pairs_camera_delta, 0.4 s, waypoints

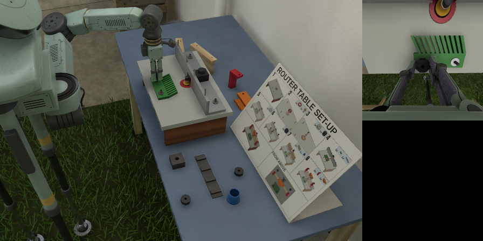R -102 -188 1399, 1 70 71, 29 68 -68, 31. Base. Camera 1030, 1 -70 -71

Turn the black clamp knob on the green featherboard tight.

position x=-3 y=+0 z=+0 rotation rx=+0.1 ry=+36.5 rz=+37.6 grip=-6 | base forward=+0 left=+0 turn_left=+0.0
